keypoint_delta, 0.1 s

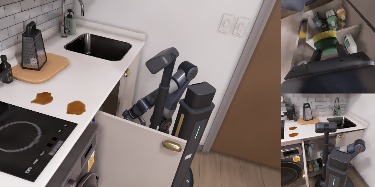R 19 961 1102, -52 85 13, -24 0 -97, 47. Camera 1123, 8 54 84, 99 -15 0

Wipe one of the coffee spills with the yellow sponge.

R538470504498500496500500505
